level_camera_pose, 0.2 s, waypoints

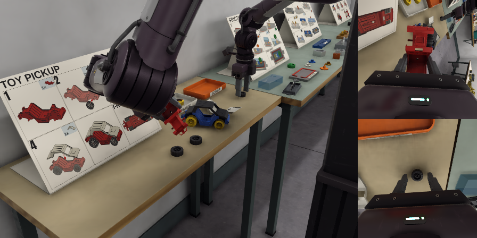R 247 513 1277, 0 100 0, 62 0 78, 54. L -32 420 895, 47 65 60, 75 -65 10, 49. Base. Camera 536, -1 45 90, 100 2 0
R562628569500600500562500578054 L492605474547565560575435510049 B500500500

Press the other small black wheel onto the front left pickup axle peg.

R562629569500600500562500578016 L492605474548565560587458475032
